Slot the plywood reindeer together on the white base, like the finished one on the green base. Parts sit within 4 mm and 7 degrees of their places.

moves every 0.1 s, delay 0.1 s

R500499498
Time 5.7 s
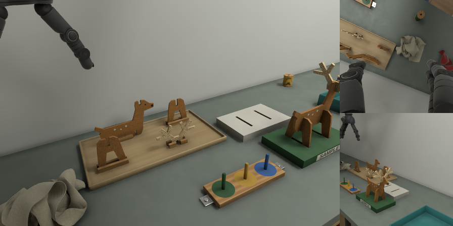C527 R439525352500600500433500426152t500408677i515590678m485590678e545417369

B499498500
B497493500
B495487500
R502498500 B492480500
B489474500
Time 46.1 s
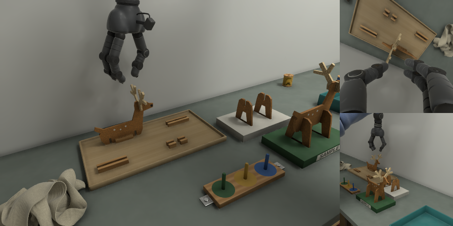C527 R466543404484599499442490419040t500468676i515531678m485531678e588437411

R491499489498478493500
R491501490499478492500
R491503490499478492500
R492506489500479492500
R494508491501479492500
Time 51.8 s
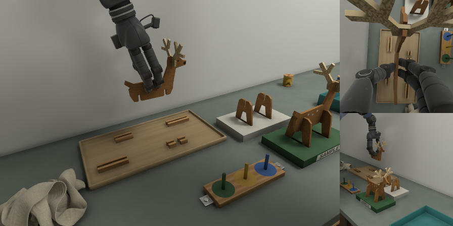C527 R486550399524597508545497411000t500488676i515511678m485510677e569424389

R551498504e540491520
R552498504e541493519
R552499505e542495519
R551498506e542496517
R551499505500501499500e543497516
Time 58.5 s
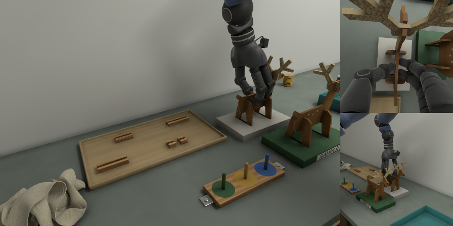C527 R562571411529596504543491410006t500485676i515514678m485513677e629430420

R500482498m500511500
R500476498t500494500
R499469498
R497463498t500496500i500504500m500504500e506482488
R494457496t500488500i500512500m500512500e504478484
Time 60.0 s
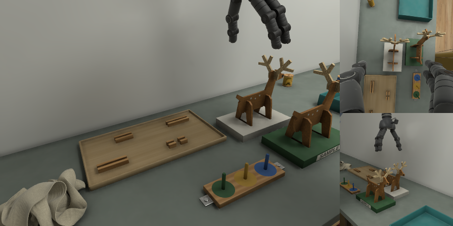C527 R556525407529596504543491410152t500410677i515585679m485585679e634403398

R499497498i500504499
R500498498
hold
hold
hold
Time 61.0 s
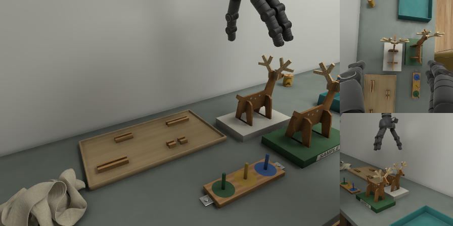C527 R556524407529596504543491410152t500408676i515591678m485591678e634402398

done
